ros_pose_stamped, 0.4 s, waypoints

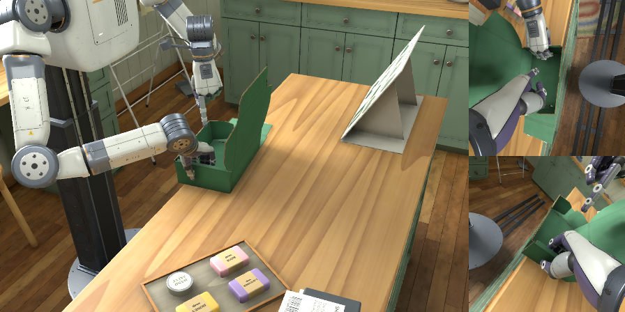R 375 -54 839, 0 -2 -100, -12 99 -2, 3, tips 16 40 122, 22 58 124, 4 58 124, -12 57 121, -28 57 109. L 300 123 967, -34 31 -89, -63 62 46, 0, tips 25 -84 87, 27 -144 97, 5 -40 64, -10 -38 58, -24 -37 54. Base. Camera 996 -985 1624, -39 74 -55, 89 45 -3
right_pose: {position: {x: 0.3748, y: -0.0543, z: 0.8391}, orientation: {x: -0.061, y: 0.998, z: -0.008, w: 0.002}}
right_gripper: {position: 0.0029}
right_thumb: {thumb_x: 0.0157, thumb_y: 0.0397, thumb_z: 0.1223}
right_index: {index_x: 0.0221, index_y: 0.0576, index_z: 0.1240}
right_middle: {middle_x: 0.0039, middle_y: 0.0575, middle_z: 0.1237}
right_ring: {ring_x: -0.0121, ring_y: 0.0575, ring_z: 0.1206}
right_little: {little_x: -0.0277, little_y: 0.0573, little_z: 0.1088}
left_pose: {position: {x: 0.2998, y: 0.1235, z: 0.9672}, orientation: {x: 0.376, y: -0.895, z: -0.216, w: 0.102}}
left_gripper: {position: 0.0000}
left_thumb: {thumb_x: 0.0251, thumb_y: -0.0840, thumb_z: 0.0873}
left_index: {index_x: 0.0270, index_y: -0.1438, index_z: 0.0970}
left_middle: {middle_x: 0.0051, middle_y: -0.0399, middle_z: 0.0638}
left_ring: {ring_x: -0.0101, ring_y: -0.0378, ring_z: 0.0583}
left_little: {little_x: -0.0243, little_y: -0.0374, little_z: 0.0539}
base: {forward: 0.0000, left: 0.0000, turn_left: 0.000}

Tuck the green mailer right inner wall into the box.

right_pose: {position: {x: 0.3910, y: -0.0544, z: 0.8370}, orientation: {x: -0.052, y: 0.999, z: -0.008, w: 0.002}}
right_gripper: {position: 0.0000}
right_thumb: {thumb_x: 0.0187, thumb_y: 0.0706, thumb_z: 0.1053}
right_index: {index_x: 0.0198, index_y: 0.0377, index_z: 0.1141}
right_middle: {middle_x: 0.0045, middle_y: 0.0472, middle_z: 0.1189}
right_ring: {ring_x: -0.0121, ring_y: 0.0535, ring_z: 0.1196}
right_little: {little_x: -0.0277, little_y: 0.0570, little_z: 0.1087}
left_pose: {position: {x: 0.2834, y: 0.0281, z: 0.9840}, orientation: {x: 0.466, y: -0.794, z: -0.331, w: 0.205}}
left_thumb: {thumb_x: 0.0259, thumb_y: -0.0838, thumb_z: 0.0870}
left_middle: {middle_x: 0.0051, middle_y: -0.0399, middle_z: 0.0643}
left_ring: {ring_x: -0.0102, ring_y: -0.0371, ring_z: 0.0588}
base: {forward: 0.0000, left: 0.0002, turn_left: 0.000}
